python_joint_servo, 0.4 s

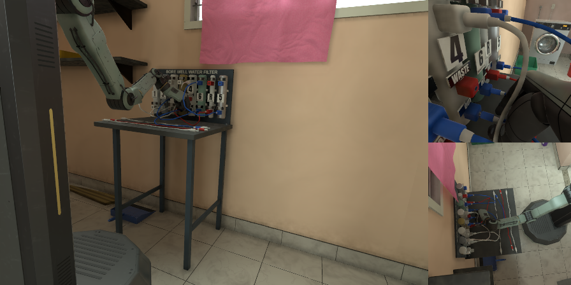R joints -2 34 84 -43 -94 101, 772 -126 799, 53 -10 -85, -19 -98 0, 10, tips 20 35 149, 21 76 150, 8 53 90, -13 48 80. Torso joints 455. Base. Camera -565 -648 887, 95 23 -20, 24 -97 5
arm.servo_j([-0.034, 0.598, 1.466, -0.747, -1.641, 1.764])
arm.gripper.move(0.010)
arm.move_thumb(0.020, 0.035, 0.149)
arm.move_index(0.021, 0.076, 0.150)
arm.move_middle(0.008, 0.053, 0.090)
arm.move_ring(-0.013, 0.048, 0.080)
torso.move(0.455)
base.move(0.000, 0.000, 0.000)

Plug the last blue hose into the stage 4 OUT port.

arm.servo_j([-0.036, 0.582, 1.489, -0.751, -1.633, 1.761])
arm.gripper.move(0.008)
arm.move_thumb(0.020, 0.037, 0.149)
arm.move_index(0.020, 0.075, 0.150)
arm.move_middle(0.008, 0.053, 0.089)
